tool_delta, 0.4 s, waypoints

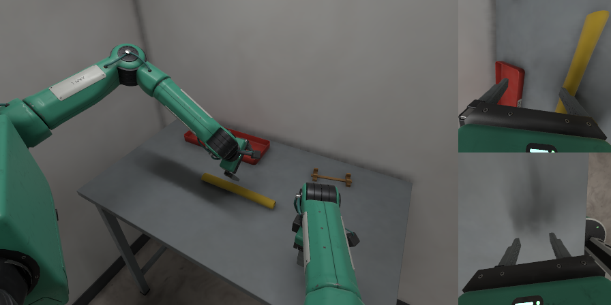R 180 674 415, 0 100 1, -54 1 -84, 62. L 22 647 755, 31 82 49, -44 58 -69, 110. Base. Camera 1627, -3 62 79, 100 4 0

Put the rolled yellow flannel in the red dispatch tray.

R500500500 L500537496445501500500 B500500500
